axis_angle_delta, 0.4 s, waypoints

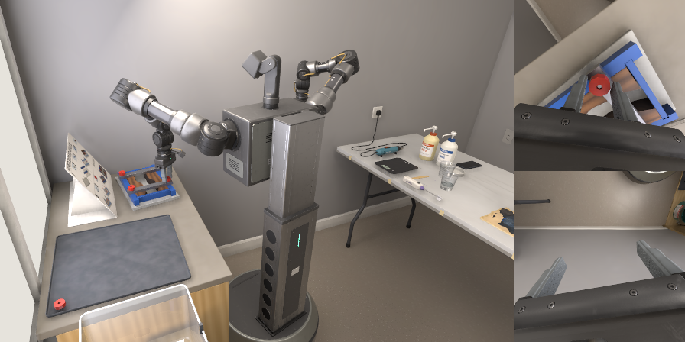R 365 -505 263, 0 0 -100, 0 100 0, 110. L 449 291 81, 0 0 -100, -54 84 0, 37. Base. Camera -939 873 869, 69 -57 -45, -62 -78 4

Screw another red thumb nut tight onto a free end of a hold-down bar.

right position: 0.0 0.1 -0.1
left position: -0.1 -0.1 0.1; rotation: 0.00 0.00 1.00 50.5
base: -0.1 0.0 0.0
